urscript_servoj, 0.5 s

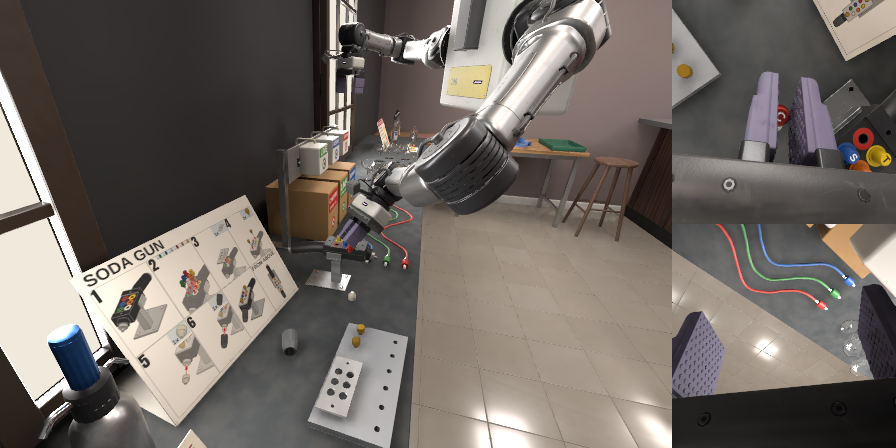R joints 25 93 -17 134 -83 91 16, 326 -402 510, 4 3 -100, 47 -88 -1, 94. L joints 55 36 -109 119 5 -95 -60, 406 171 201, 65 26 -72, 37 -93 0, 12. Torso joints 635. Base. Camera 517 824 549, -11 -90 -42, -99 11 1
servoj([0.4381, 1.6192, -0.2908, 2.3453, -1.4413, 1.5938, 0.2726]) # right
rq_move(0) # right
servoj([0.9574, 0.6334, -1.8951, 2.0687, 0.0921, -1.6539, -1.0393]) # left
rq_move(223) # left
set_torso([0.635])
set_base([0.000, 0.000, 0.0000])

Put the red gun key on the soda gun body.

servoj([0.4359, 1.6199, -0.2944, 2.3468, -1.4435, 1.5883, 0.2735]) # right
servoj([0.9302, 0.3886, -1.8352, 1.8818, 0.1575, -1.7206, -1.0465]) # left
rq_move(234) # left
set_torso([0.637])
set_base([0.000, 0.000, 0.0002])
